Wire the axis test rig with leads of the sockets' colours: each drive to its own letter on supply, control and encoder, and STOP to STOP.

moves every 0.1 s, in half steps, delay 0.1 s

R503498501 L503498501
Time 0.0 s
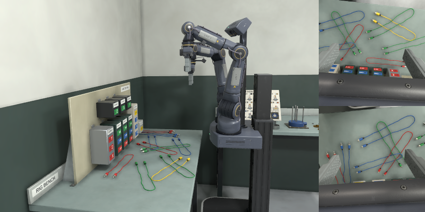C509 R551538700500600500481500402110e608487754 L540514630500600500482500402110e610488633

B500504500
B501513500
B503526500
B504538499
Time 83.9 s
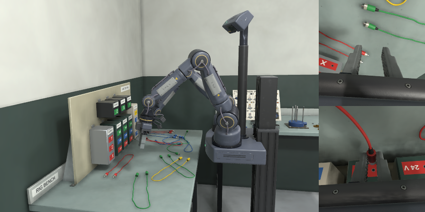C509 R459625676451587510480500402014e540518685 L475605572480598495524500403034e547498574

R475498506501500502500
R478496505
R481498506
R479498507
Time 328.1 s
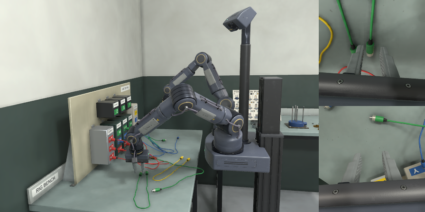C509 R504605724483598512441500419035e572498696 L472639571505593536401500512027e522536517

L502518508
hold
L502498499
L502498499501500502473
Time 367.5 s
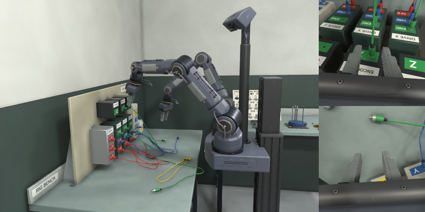C509 R504605724483598512441500419035e572498696 L456559642473592527472520406034e530504572

L604528457491574499500e527486427
L600554458490578501500e519494433
L598562459490578501500
L598572459490578501500
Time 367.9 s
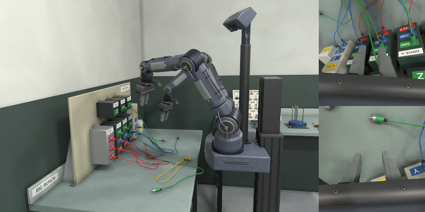C509 R504605724483598512441500419035e572498696 L480564632490594532425513435020e539499553

L598580459490578503500
L592586461493576504500
L586590461494572506500
L582596462495568506500
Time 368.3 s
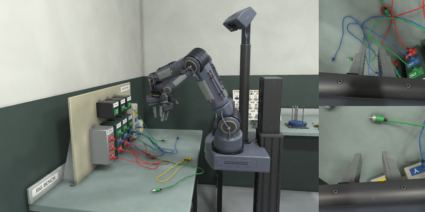C509 R504605724483598512441500419035e572498696 L500582623504596527401508486020e541499546

L579596465495564506500
L577600465496562508500
L573600467498562507500
L562596470498556507500
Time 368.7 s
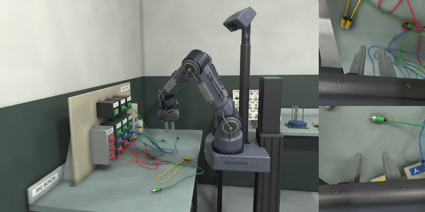C509 R504605724483598512441500419035e572498696 L517604616511597521406503533020e536503545

L551594476500550506500
L531582486499538504500
L517570493499526503500
L508542498501514502500
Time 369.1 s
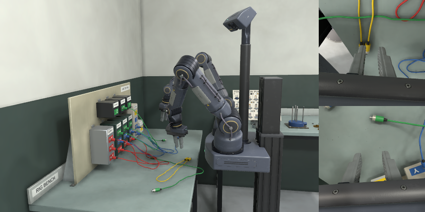C509 R504605724483598512441500419035e572498696 L526623611514598516422501563020e525510550

hold
L501498497
hold
hold
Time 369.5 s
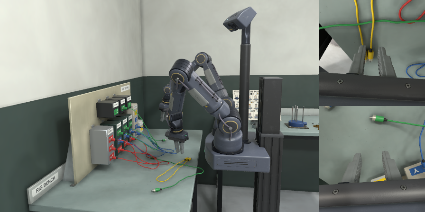C509 R504605724483598512441500419035e572498696 L526627611514598516425500566020e525511550

hold
L500498500
hold
L500498500
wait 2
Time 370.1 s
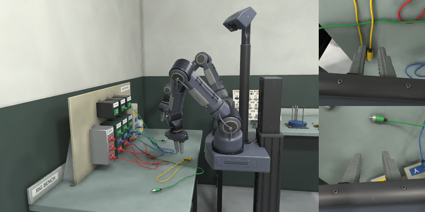C509 R504605724483598512441500419035e572498696 L526626611514598516424500566020e525511550

hold
L507526502
L510550505
L511554507
L510546505
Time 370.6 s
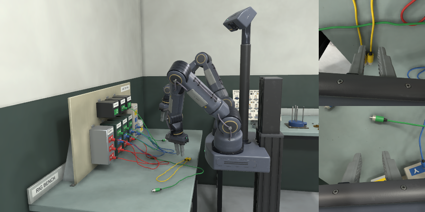C509 R504605724483598512441500419035e572498696 L527633612514598516425500566020e519514556

L508536506e476524531
L508528504
L504518501
hold
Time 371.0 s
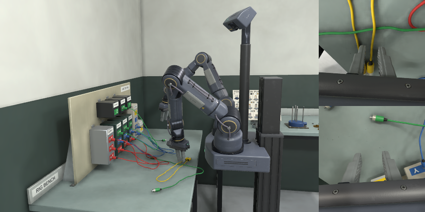C509 R504605724483598512441500419035e572498696 L528641613514598516425500566020e516518562

hold
L502498499500502500497
L502498499500502500497
hold
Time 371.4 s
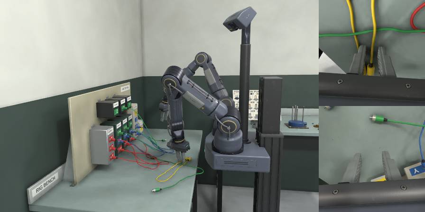C509 R504605724483598512441500419035e572498696 L529641613514598516425500566020e516518562

hold
hold
L501500497500500500497
hold
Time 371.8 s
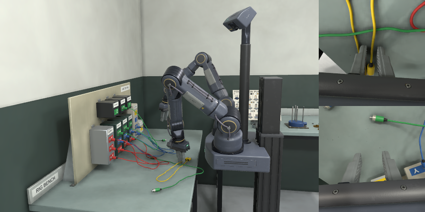C509 R504605724483598512441500419035e572498696 L529641613514598516425500566014e516518562

L502500499500500500497
hold
L502498499500500500497
hold
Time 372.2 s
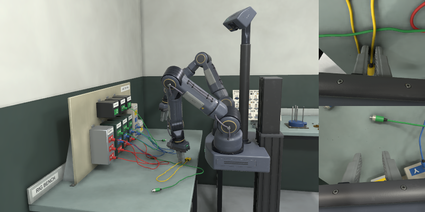C509 R504605724483598512441500419035e572498696 L529641613514598516425500566006e516518562

L502500499500500500497
L502500499
hold
hold
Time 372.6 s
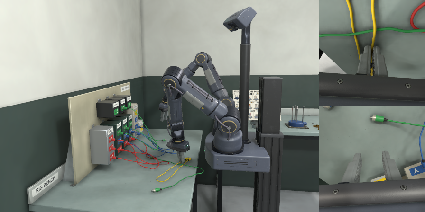C509 R504605724483598512441500419035e572498696 L529641613514598516425500566003e515518562

hold
L501498497500500500506
L499494496
L488476489500502500500
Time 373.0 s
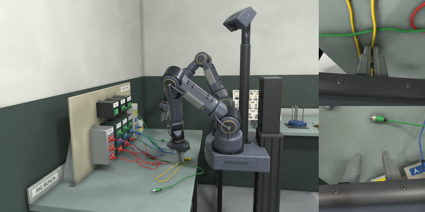C509 R504605724483598512441500419035e572498696 L529641613514598516425500566003e516518562

L476458476501506502500
L458452459501512502500
L443456446500518500500
L435468439500522500500
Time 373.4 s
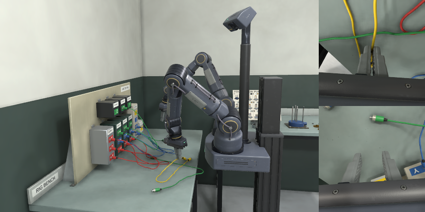C509 R504605724483598512441500419035e572498696 L523634608514598515428500570003e519516550

L432476435498526501500
L433486433498528501500
L434494435500530500500
L434506435500532500500
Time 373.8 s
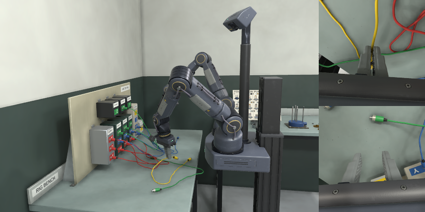C509 R504605724483598512441500419035e572498696 L509629595517598512442500582003e523518535

L434516435500532500500
L435530441501534502500
L439542446499536503500
L448544455499532503500
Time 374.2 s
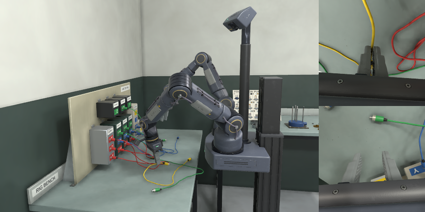C509 R504605724483598512441500419035e572498696 L494632581520598508464500593003e520526528

L460540464499524503500
L479524479500514500500
L494508494
hold
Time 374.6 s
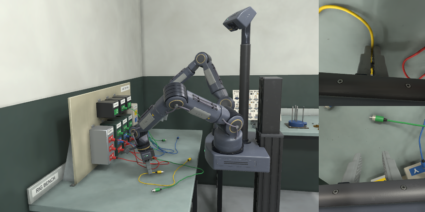C509 R504605724483598512441500419035e572498696 L485641574521598504481500598003e516535527

hold
L502498499
hold
hold
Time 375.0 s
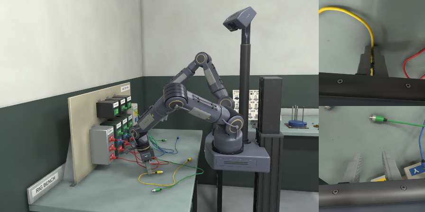C509 R504605724483598512441500419035e572498696 L485641573521598504481500598003e516535527

L504498501
hold
L502498499
hold
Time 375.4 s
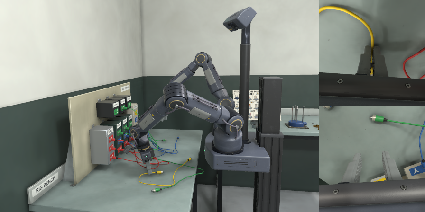C509 R504605724483598512441500419035e572498696 L485640573521598504481500598003e516535527

hold
L502498499501500502519
hold
hold
hold
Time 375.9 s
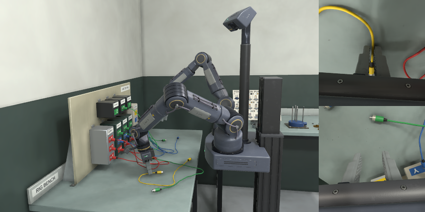C509 R504605724483598512441500419035e572498696 L485640573520598504481500598022e516534527

hold
hold
L500494500
L496472499
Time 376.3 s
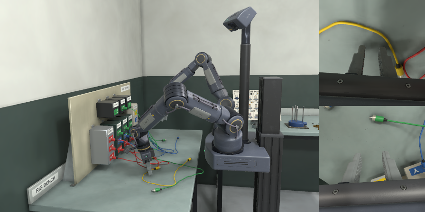C509 R504605724483598512441500419035e572498696 L485640573520598504481500598022e516534527

L491446499
L487426498
L484416497
L488428495
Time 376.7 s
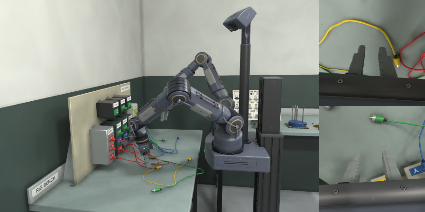C509 R504605724483598512441500419035e572498696 L482626573520598504481499598022e521527527

L491444497
L496470499
hold
hold
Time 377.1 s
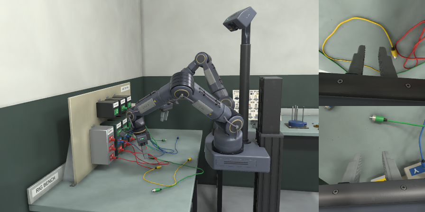C509 R504605724483598512441500419035e572498696 L481618573520598504481500598022e523524527

hold
hold
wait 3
R500502473500500500483
R499506444500498500500
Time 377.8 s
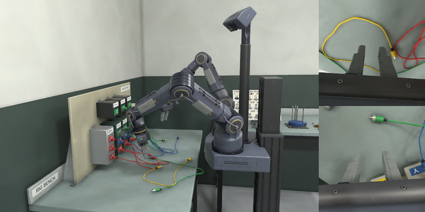C509 R504605724483598512441500419035e572498696 L481618573520598504481500598022e523524527

R499510410e497492476 L502500499
R499512389500498500500
R499512377500498500500
R497514371500496500500
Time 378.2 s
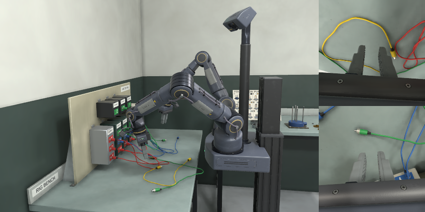C509 R503607707483598512442500418018e571496691 L481619573520598504481500598022e523524527

R498514373
R497514371500498500500
R499514375500498500500
R497516371500496500500
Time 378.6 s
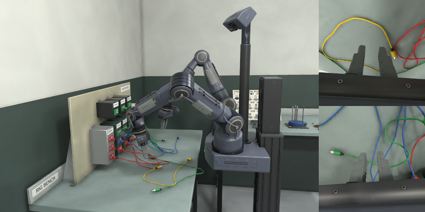C509 R502610679483598512444501417018e566495679 L481619573520598504481500598022e523524527

R497514371
R497514369498496501500
R498514373
R499516375498498501500
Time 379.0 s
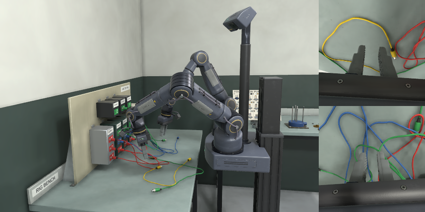C509 R501614647483598512446501416018e559498658 L480619573520598504481499598022e523524527

R497524384500496500500
R494536395
R491550432
R490556469498498501500
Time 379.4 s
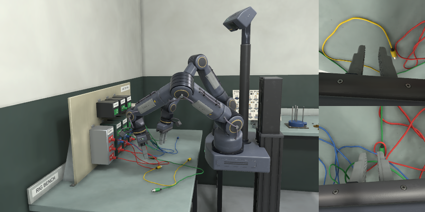C509 R500619625483598512448501415018e555503645 L481619572520598504481499598022e523524527

R494536494
hold
hold
R503498503
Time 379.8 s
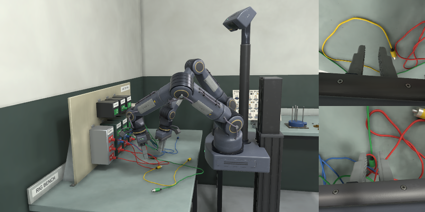C509 R499627621482598511448501414018e551508639 L480619573520598504481499598022e523524527

R501504504
R498524507
R493546511
R493552511
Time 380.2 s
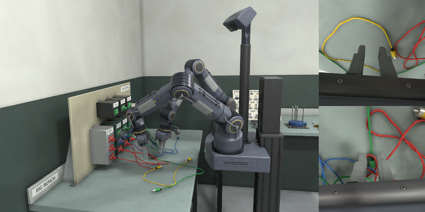C509 R498629621482598511448501414018e550509639 L481619573520598504481499598022e523524527

R495546510
R496538508
R497530505
R499516503
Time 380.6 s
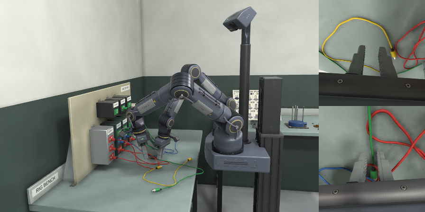C509 R497640623482598511448501414018e544515636 L480619573520598504481499598022e523524527

hold
hold
R501498502498500501497
R501498502498500501497
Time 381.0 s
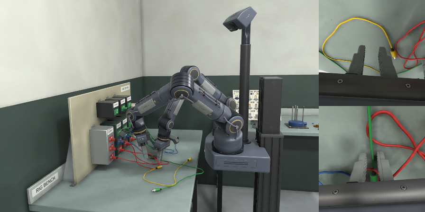C509 R496642624482598511448500414018e543517635 L480619572520598504481499598022e523524527

hold
hold
hold
R503500501500500500497
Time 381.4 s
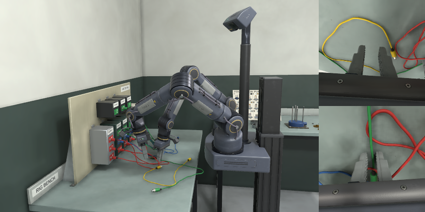C509 R496642624482598510448500414015e543517635 L480619573520598504481499598022e523524527

hold
R503498501500500500497
hold
R502498499501500502497
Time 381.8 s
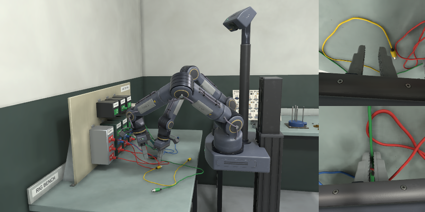C509 R496642624482598511448500414007e543517635 L480619573520598504481499598022e523524527

hold
R503500501500500500500
hold
hold
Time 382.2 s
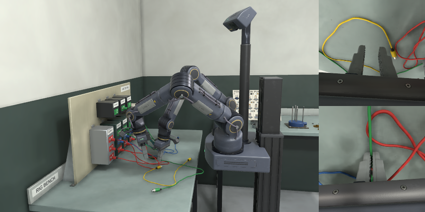C509 R496642623482598511449500414003e543517635 L480619573520598504481499598022e523524527

R501498502500500500506
hold
hold
hold
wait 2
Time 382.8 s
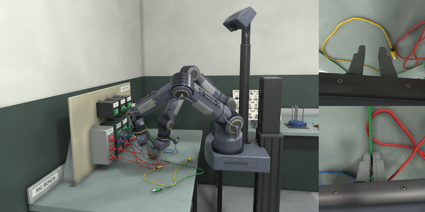C509 R496642624482598511449500414003e543517635 L480619573520598504481499598022e523524527

hold
hold
R503498503
hold
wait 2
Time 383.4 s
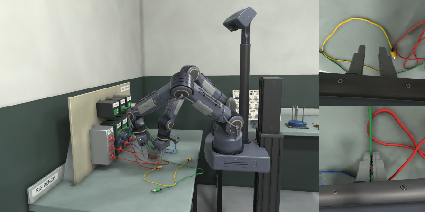C509 R496642624482598511449500414003e543517635 L480619573520598504481499598022e523524527

hold
R524488490500502500500
R548478479500508500500
R571482472501516502500
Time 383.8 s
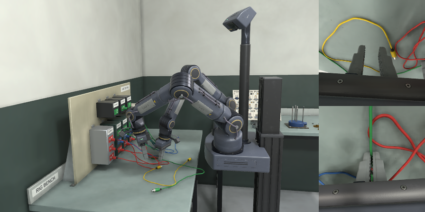C509 R499640622482598511447500415003e544516635 L480619573520598504481499598022e523524527

R586492473500524500500
R591494484500540500500e553482461
R585490503500554500500e549482470 L501498502
R564488530500562500500
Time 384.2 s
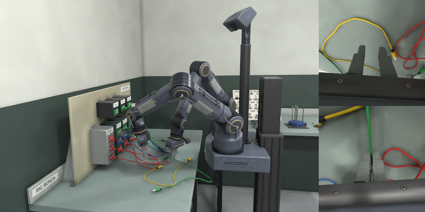C509 R519638618486598516425500434003e559510624 L480619572520598504481499598022e523524527

R541490550499564498500
R517508555499554498500
R502524547500538500500
R498522528500520500500
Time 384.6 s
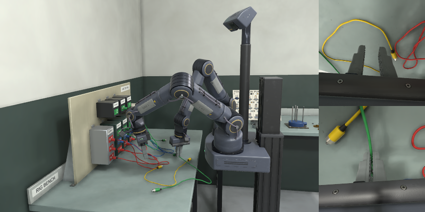C509 R524638627493598520406500466003e560509624 L480619573520598504481499598022e523524527

hold
hold
hold
hold
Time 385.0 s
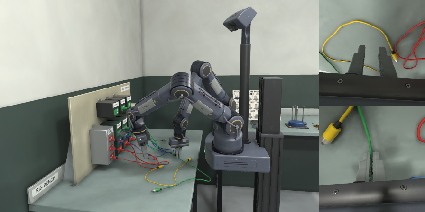C509 R524640629494598520404500471003e557511624 L480619572520598504481499598022e523524527

R501498502500500500519
hold
hold
hold
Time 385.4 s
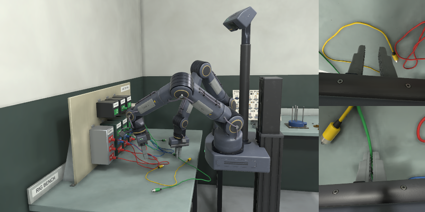C509 R524640629494598520404500471003e557511624 L480619573520598504481499598022e523524527

hold
hold
R503496501
R503476497
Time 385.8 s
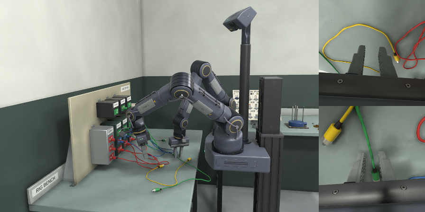C509 R524640629494598520404500471022e557511624 L480619573520598504481499598022e523524527

R505450490
R506428486
R508418485
R507426487
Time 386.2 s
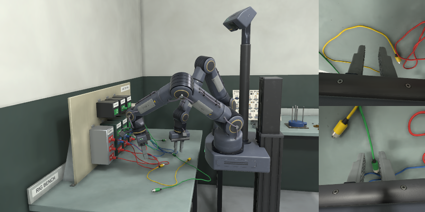C509 R525626626494598520404500471022e566502630 L480619573520598504481499598022e523524527

R505442490
R503466495
R502488499
R503498501
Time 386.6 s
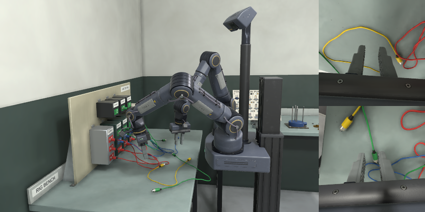C509 R525618625494598520404500471022e571498633 L480619573520598504481499598022e523524527

hold
hold
hold
R503500501
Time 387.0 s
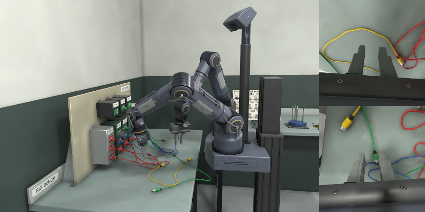C509 R525618625494598520404500471022e571498633 L480619573520598504481499598022e523524527

hold
hold
hold
hold
